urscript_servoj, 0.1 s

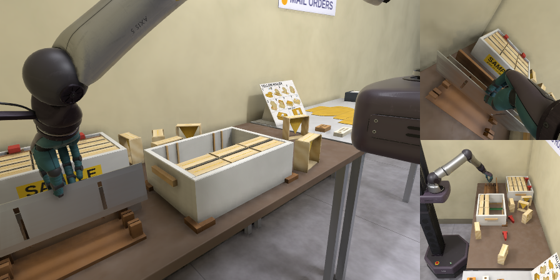R joints -33 67 33 71 92 -47 -81, 526 474 929, 1 0 -100, 99 12 1, 0, tips 16 40 124, 20 53 126, 4 52 124, -13 49 122, -28 49 109. Torso joints 797. Base. Camera 20 496 1145, 75 -59 -31, -63 -78 -5
servoj([-0.5749, 1.1707, 0.5756, 1.2377, 1.6076, -0.8262, -1.4208])
rq_move(255)
set_thumb([0.016, 0.040, 0.124])
set_index([0.020, 0.053, 0.126])
set_middle([0.004, 0.052, 0.124])
set_ring([-0.013, 0.049, 0.122])
set_little([-0.028, 0.049, 0.109])
set_torso([0.797])
set_base([0.000, 0.000, 0.0000])

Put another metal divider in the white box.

servoj([-0.5015, 1.0195, 0.6508, 1.3098, 1.7057, -0.8839, -1.5367])
set_thumb([0.017, 0.057, 0.117])
set_index([0.020, 0.040, 0.121])
set_middle([0.004, 0.050, 0.123])
set_ring([-0.012, 0.045, 0.120])
set_little([-0.028, 0.050, 0.109])
set_base([0.000, 0.000, -0.0001])
